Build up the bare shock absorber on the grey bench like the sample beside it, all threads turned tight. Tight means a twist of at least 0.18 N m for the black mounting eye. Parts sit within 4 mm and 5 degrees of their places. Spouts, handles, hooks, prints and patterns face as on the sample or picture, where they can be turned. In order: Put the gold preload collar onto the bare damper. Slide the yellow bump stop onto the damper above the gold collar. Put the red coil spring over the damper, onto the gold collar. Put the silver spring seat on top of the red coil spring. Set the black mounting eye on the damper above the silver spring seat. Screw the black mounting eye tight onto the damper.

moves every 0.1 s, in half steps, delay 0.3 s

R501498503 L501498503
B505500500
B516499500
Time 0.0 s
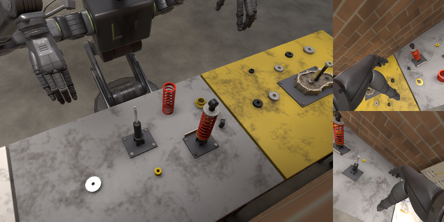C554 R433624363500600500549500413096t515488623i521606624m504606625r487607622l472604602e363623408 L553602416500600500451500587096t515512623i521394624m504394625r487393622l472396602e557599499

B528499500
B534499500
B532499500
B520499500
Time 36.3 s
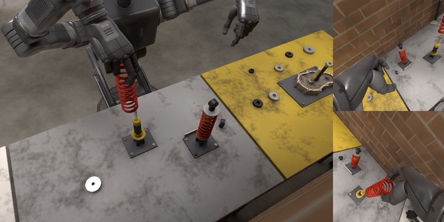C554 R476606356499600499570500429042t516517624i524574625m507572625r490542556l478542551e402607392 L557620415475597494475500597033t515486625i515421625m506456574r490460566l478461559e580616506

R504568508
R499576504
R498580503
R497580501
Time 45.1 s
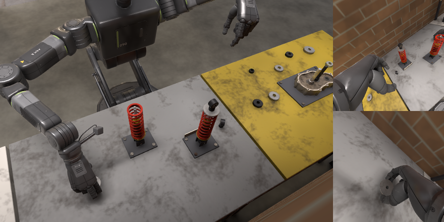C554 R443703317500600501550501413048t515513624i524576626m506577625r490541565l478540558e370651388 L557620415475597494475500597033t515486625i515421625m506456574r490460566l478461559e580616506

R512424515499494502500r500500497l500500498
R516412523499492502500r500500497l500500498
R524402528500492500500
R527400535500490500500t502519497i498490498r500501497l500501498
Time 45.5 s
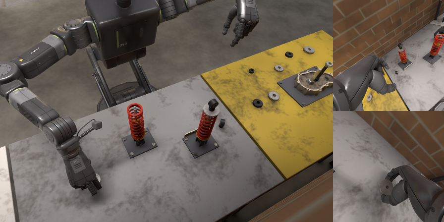C554 R444695318500600500551500414047t515514624i524575626m507576625r490541561l479540555e369649389 L557620415475597494475500597033t515486625i515421625m506456574r490460566l478461559e580616506

R531404540500490500500e518462495
R534408542500490500500
R538412547500490500500r499501499l500501498
R540414551500490500500
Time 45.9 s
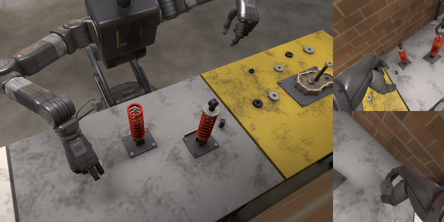C554 R448676324500600500557500418047t515514624i524575626m507576625r491541558l479540553e371644388 L557620415475597494475500597033t515486625i515421625m506456574r490460566l478461559e580616506

R544418553500492500500
R547420556500492500500
R551426561500490500500
R551432563500490500500
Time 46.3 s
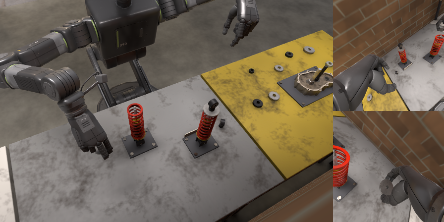C554 R456658333500600500562500422047t515514624i524575626m507576625r490542556l478542551e375636388 L557620415475597494475500597033t515486625i515421625m506456574r490460566l478461559e580616506

R549442560500490500500e537460498
R545454552501492498500
R535468541
R525480531500496500500
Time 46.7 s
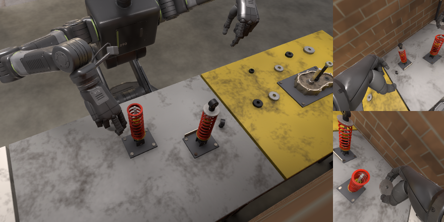C554 R467644345500600499567500426047t515514624i524575626m507576625r490542556l478542551e381629386 L557620415475597494475500597033t515486625i515421625m506456574r490460566l478461559e580616506

R515488520
hold
Rt500519497i499490498r500501499
hold
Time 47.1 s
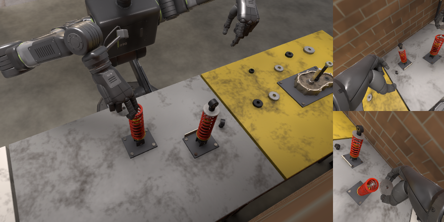C554 R474638353500600499570500429047t515514624i524575626m507576625r490542556l478542551e387624387 L558620415475597494475500597033t515486625i515421625m506456574r490460566l478461559e580616506

hold
hold
hold
R497498501
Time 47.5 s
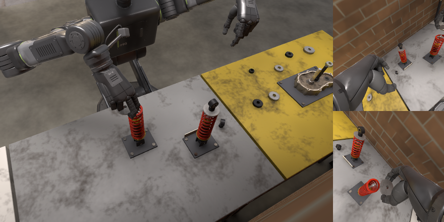C554 R474638354500600500570500429047t514514624i524575626m507576625r490543556l478542551e387623386 L557620415475597494475500597033t515486625i515421625m506456574r490460566l478461559e580616506

hold
hold
Rt502518498m499491498
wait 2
R503498507
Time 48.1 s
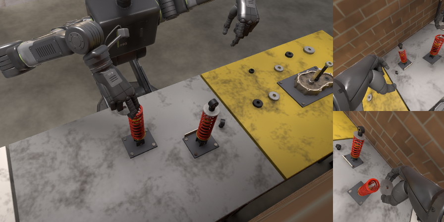C554 R474638353500600500570500429047t514514624i524575625m507576625r490543556l478542551e387623386 L557620415475597494475500597033t515486625i515421625m506456574r490460566l478461559e580616506

R509498511
R517500518502500501500
R522502524
R522504524
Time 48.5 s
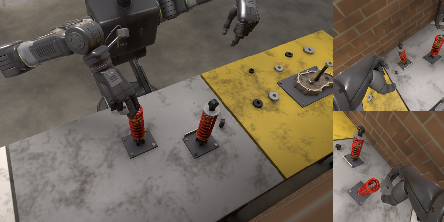C554 R474638354500600500570500429047t515513624i524575625m506576625r490543556l478542551e387623386 L557620415475597494475500597033t515486625i515421625m506456574r490460566l478461559e580616506

R520508523
R513512516
R506516509
R501516503
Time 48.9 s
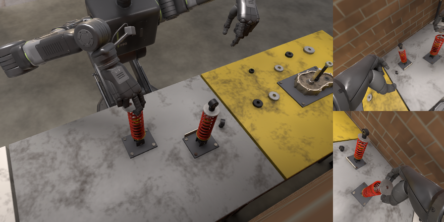C554 R478639358499600500570501429047t515513624i524575625m506576625r490543556l478542551e390622386 L558620415475597494475500597033t515486625i515421625m506456574r490460566l478461559e580616506

R499516502
R498518503
R498520503
R499518502
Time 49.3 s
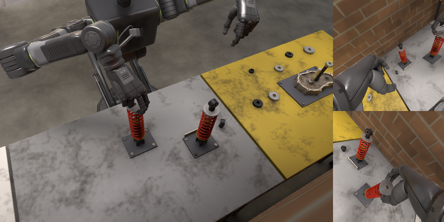C554 R481643360499600500570501429047t515513624i524575625m506576625r490543556l478542551e391624385 L558620415475597494475500597033t515486625i515421625m506456574r490460566l478461559e580616506

R499514502
R499508502
R499504502
R499502502
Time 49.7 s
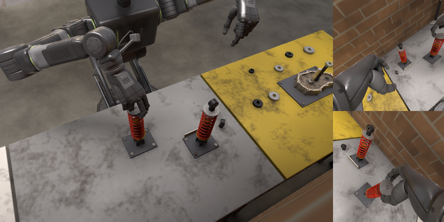C554 R481647360499600501570501429047t515513624i524575625m506576625r490543556l478542551e390626385 L557620415475597494475500597033t515486625i515421625m506456574r490460566l478461559e580616506

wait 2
R499502502t500510499i499495499m500496499
Rt499500500i500500501m500500501
Rt500499500i500501500m500501500
Rt500499500i500501500m500502500
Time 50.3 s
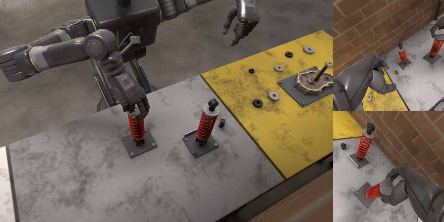C554 R481648360499600500570501429047t515513624i524575625m506576625r490543556l478542551e389626385 L558620415475597493475500597033t515486625i515421625m506456574r490460566l478461559e580616506

Rt501499500i500502500m500502500
Rt500498500i500503500m500503500
Rt501493500i500510500m500508500r500499504l500499503
Ri500511500m500509500
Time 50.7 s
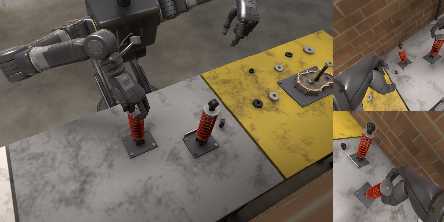C554 R481649360499600500570501429051t514511624i524576626m506577625r490543556l478542551e389626385 L558620415475597494475500597033t515486625i515421625m506456574r490460566l478461559e581616506

Rt500496500r500498507l501498506
Rt500499500m501503500l500499504
Rr500500503l500500503
R499496502t500501500r500500502l500500502
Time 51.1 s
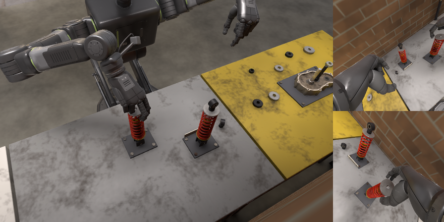C554 R481649360499600501570501429065t515506625i524586626m506585625r490542559l478541553e389626385 L557620415475597494475500597033t515486625i515421625m506456574r490460566l478461559e580616506

R499492502r500500502
R499484502
R501476506r500500501l501500501
R508468513499498502500
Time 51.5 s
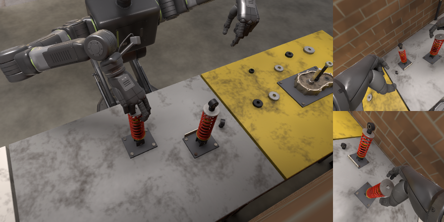C554 R481649360499600501570501429068t515505624i524589626m507588625r490541564l478540558e389626385 L557620415475597494475500597033t515486625i515421625m506456574r490460566l478461559e580616506

R519466525496496502500t500505500i500496500m500494500r500500501e524474504
R534470542493494503500t500511500i500491500m500489500e533468505
R549486557489490505500t500511500i500490500m500488500e543468505
R562504568487488508500t500510500i500489500m500495500
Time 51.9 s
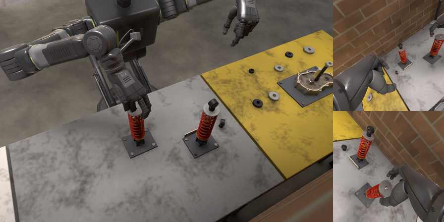C554 R481645360499600500570501429068t515505624i524589626m507588625r490541565l479539559e391624385 L557620415475597494475500597033t515486625i515421625m506456574r490460566l478461559e580616506

R572520572486486507500t500503500i500495500m500496500
R577530571486484507500t500503500i500496500
R578538567486482507500t500501500i500497500
R580542563484482509500t501507499i499494499m500496499r500500498l500500499
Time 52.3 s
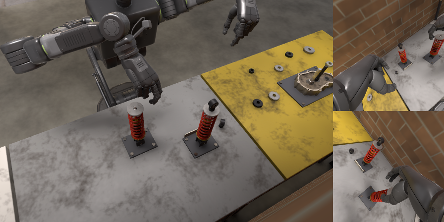C554 R491642371495600494575499434045t515517625i524577626m507576625r490541566l479540559e399618386 L557620415475597494475500597033t515486625i515421625m506456574r490460566l478461559e580616506

R583544556483484508500t500501500i500500499m500499500r500499500l500500501
R586546548484484506500i500502500
R589550540486484507500r500500501
R590550534486484507500m500501500
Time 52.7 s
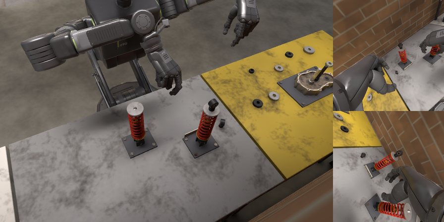C554 R507650384491598482582497443037t515521624i524572626m506573625r490541566l479540559e416615386 L558620415475597494475500597033t515486625i515421625m506456574r490460566l478461559e580616506

R590552527483484508500
R590552520483482508500
R593554512483482508500
R592554504484484506500
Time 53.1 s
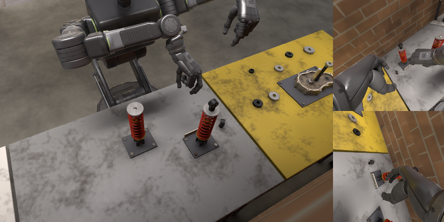C554 R526660392488595470588497453038t515520625i524574626m507573625r490540566l479540560e436617390 L558620415475597494475500597033t515486625i515421625m506456574r490460566l478461559e580615506

R592556496484484506500e583572527
R586556490484484506500e579586526
R579558486486484507500e565582529
R567550482487486506500e555570532
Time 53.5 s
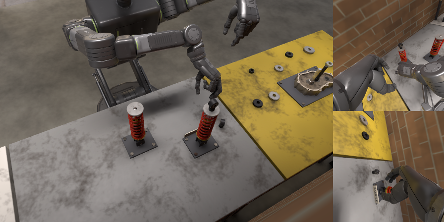C554 R546671395486590458593498464038t515520625i524574626m507573625r490540566l479540560e454622397 L558620415475597493475500597033t515486625i515421625m506456574r490460566l478461559e580615506

R547540484491488503500
R529528486492492502500
R512514489
R503506495
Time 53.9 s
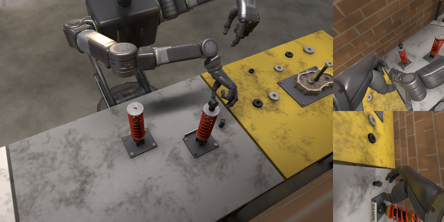C554 R563683392486584448597500475038t515520625i524574626m507573625r490540566l479540560e469638403 L558620415475597494475500597033t515486625i515421625m506456574r490460566l478461559e580615506

hold
hold
hold
hold
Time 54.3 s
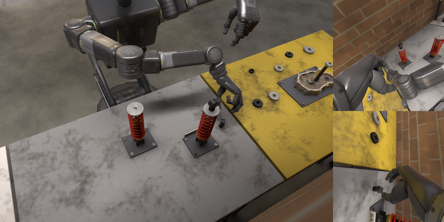C554 R567687390487582444598500478038t515520625i524574626m507573625r490540566l479540560e472642406 L558620415475597493475500597033t515486625i515421625m506456574r490460566l478461559e580615506

hold
hold
R496496499
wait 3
R497502498
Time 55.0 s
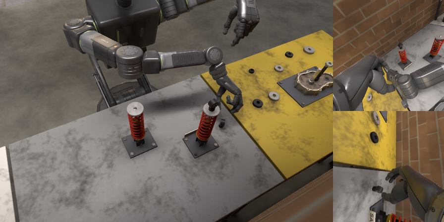C554 R567687389488582444598500478038t515520625i524574626m507573625r490540566l479540560e472642405 L558620415475597493475500597033t515486625i515421625m506456574r490460566l478461559e580615506

R496510492500498500500
R493520486
R492526480
R491532477
R491532477e497534491
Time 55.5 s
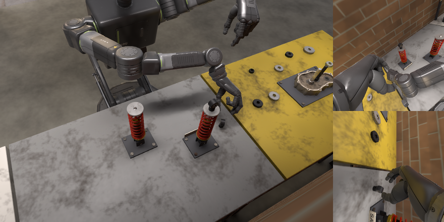C554 R567689388488582444598500479038t515520625i524574626m507573625r490540566l479540560e471642405 L558620415475597493475500597033t515486625i515421625m506456574r490460566l478461559e580615506

R492526480e496536492
R493520486t500504500i500497500m500497500e496532495
R496512492t500506500i500494500m500495500
R495508497i500494500m500495500
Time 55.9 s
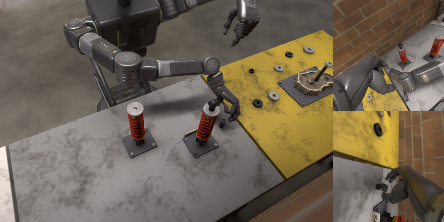C554 R566696384488582444598500479038t515520625i524574626m507573625r490540566l479540560e470647403 L558620415475597493475500597033t515486625i515421625m506456574r490460566l478461559e580615506

Rt500505500i500494500m500495500
R498498499t500505500i500494500m500495500
Rt500505500i500494500m500495500
Rt500505500i500494500m500495500
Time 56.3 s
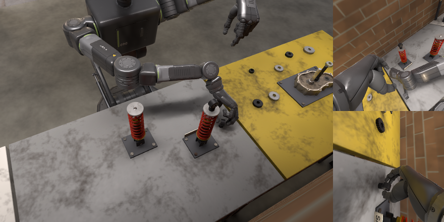C554 R565699382488582444598500479027t515526625i524568626m507568625r490540566l479540560e469651402 L558620415475597493475500597033t515486625i515421625m506456574r490460566l478461559e580615506

Rt500505500i500494500m500495500
Rt500500499i500499500m500495500
Rt500505498i499496498m500498499
Rt501515496i499493498m499496498r500500498l500500498
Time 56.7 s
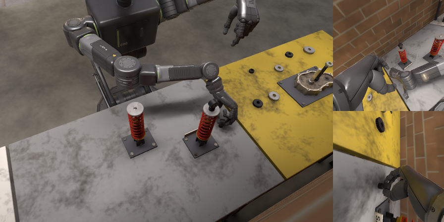C554 R565699381488582444598500479016t515531625i524561626m507562625r490540566l479540560e469651402 L558620415475597493475500597033t515486625i515421625m506456574r490460566l478461559e580615506

Rt502522493i498490497m499493496r500500497
Rt503523492i498489496m499491496r500500497l501500497
Ri498487495m500490495r500500497
Rr500500497l501501498
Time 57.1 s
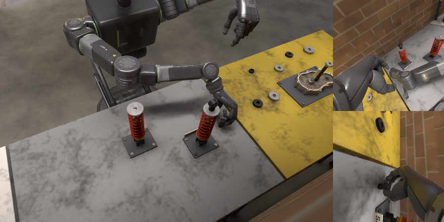C554 R565699382488582444598500479013t514532624i524560626m506561625r490540565l479540559e469651402 L558620415475597493475500597033t515486625i515421625m506456574r490460566l478461559e580615506

Rr500500497l500500498
R494492501i497488496r500500497l500500498
R489482502
R479466503498502499500r500501497l500501498
